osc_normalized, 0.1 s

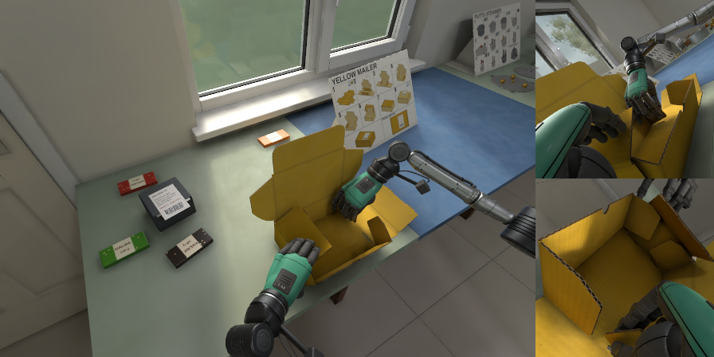R 589 -114 32, 11 0 -99, -8 100 -1, 0, tips 15 38 123, 20 51 125, 5 50 124, -12 47 122, -28 84 109. L 494 117 89, 32 -53 -79, -40 68 -62, 84, tips 15 2 124, 20 -97 125, 4 -96 126, -12 -96 122, -28 -97 106. Base. Camera 265 330 679, 63 -33 -70, -48 -88 -2

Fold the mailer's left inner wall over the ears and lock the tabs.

[-0.005, 0.000, -0.027, 0.004, -0.020, 0.000, 1.00, 0.000, 0.000, 0.000, 0.000, 0.000, 0.000, 0.000, 0.000, 0.000, 0.000, 0.000, 0.000, 0.000, 0.000, 0.000, -0.037, -0.022, 0.002, -0.009, -0.008, 0.100, -0.73, 0.000, 0.000, 0.000, 0.004, 0.006, -0.001, 0.000, 0.000, 0.000, 0.000, 0.000, 0.000, 0.000, 0.000, 0.000, 0.000, 0.000, 0.000]
